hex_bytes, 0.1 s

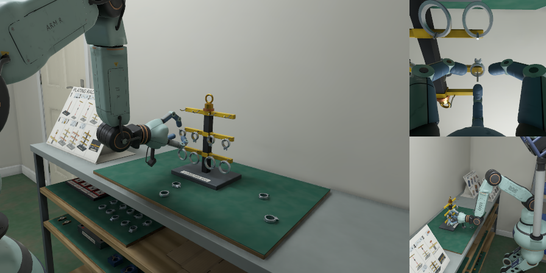R -76 204 911, 64 11 76, -63 -49 60, 40, tips 0 -28 133, 24 14 133, -24 14 132. Base. Camera 356, 1 23 97, 100 -4 0

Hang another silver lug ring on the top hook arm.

80B7E477E8538A9930B8D800800800800800800800800800800800800
